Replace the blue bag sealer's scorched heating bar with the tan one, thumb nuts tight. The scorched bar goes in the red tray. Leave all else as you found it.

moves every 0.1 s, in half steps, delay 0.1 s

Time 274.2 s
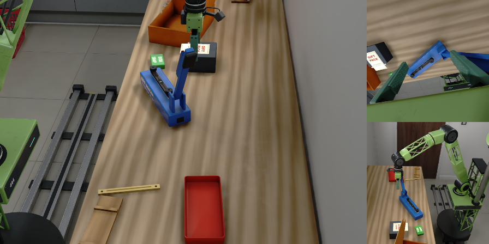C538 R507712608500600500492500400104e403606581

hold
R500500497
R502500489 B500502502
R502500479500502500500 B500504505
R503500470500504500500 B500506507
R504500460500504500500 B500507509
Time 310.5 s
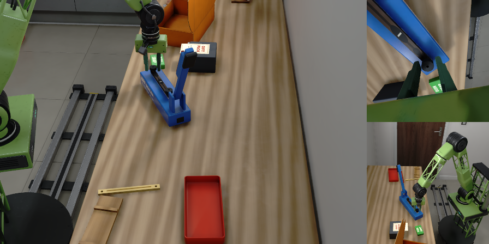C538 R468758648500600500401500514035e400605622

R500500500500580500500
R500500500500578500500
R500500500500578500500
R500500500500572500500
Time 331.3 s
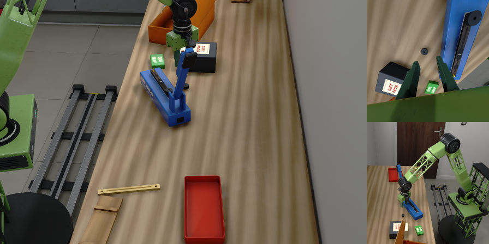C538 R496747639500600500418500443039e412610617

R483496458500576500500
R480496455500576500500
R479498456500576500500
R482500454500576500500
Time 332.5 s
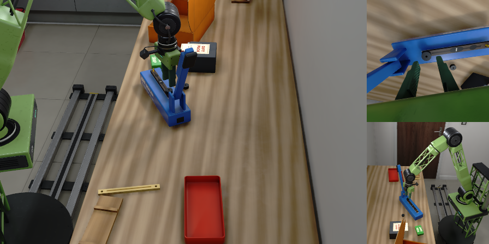C538 R484749611500600500457500590039e403604603

R499512498500522500500
hold
hold
hold
R501512502498500501497
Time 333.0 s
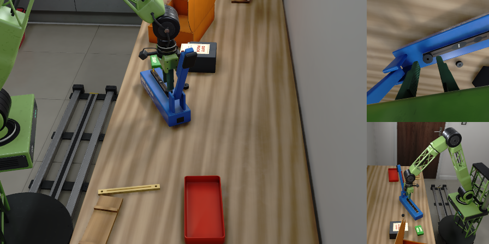C538 R484751611500600500470500595039e404604602

R501524502
R500532500
R499532498
R500524500
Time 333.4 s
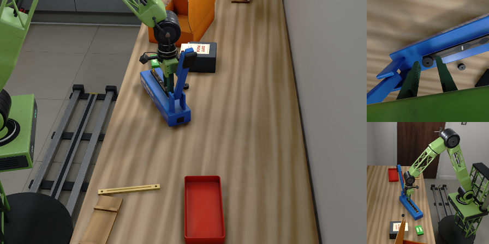C538 R484756611500600500470500595036e407606603

R501514502
hold
R500502500
R499500498500500500480
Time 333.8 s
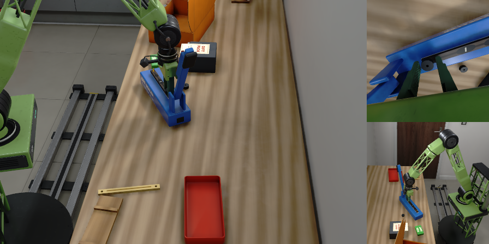C538 R484759611500600500470500595036e410607603

R500500500
hold
hold
hold
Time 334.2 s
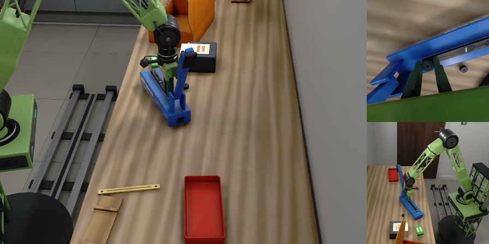C538 R484759611500600500470500595025e410607603

hold
R500500500500494500500
R500500500500472500500
R500500500500454500500
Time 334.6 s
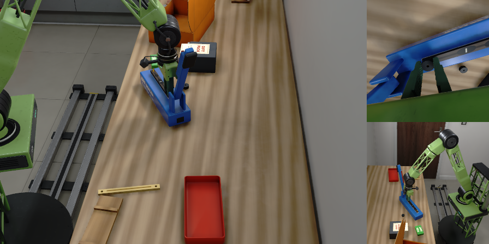C538 R484759611500600500466500594025e410607603

R500500500500464500500
hold
hold
hold
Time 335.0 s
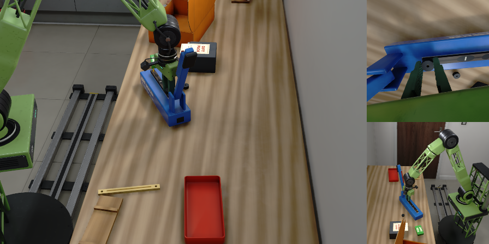C538 R484759611500600500448500585025e410607603

R500500500500466500500
R500500500500432500500
R500500500500420500500
R500500500500418500500
